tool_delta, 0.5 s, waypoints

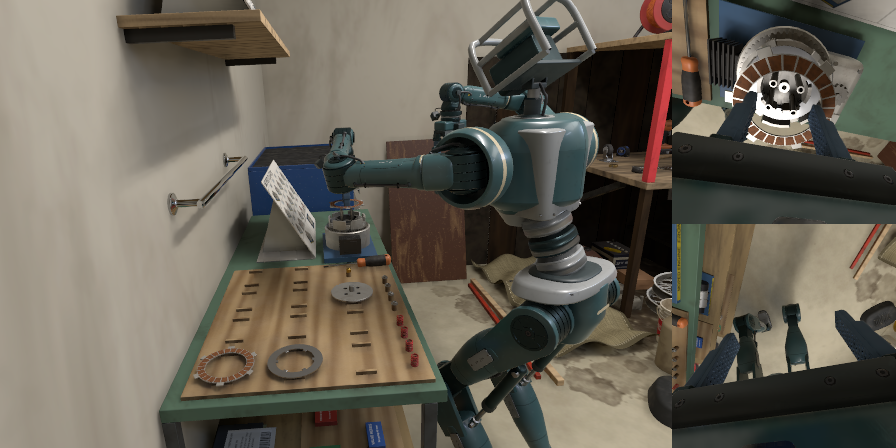R 368 249 1454, 0 100 0, 79 0 62, 110. L 16 368 1393, 0 100 -1, -5 1 100, 59. Base. Camera 536, -1 30 95, 100 5 0

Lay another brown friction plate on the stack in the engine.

R500500500 L502500527500500500503 B500500500
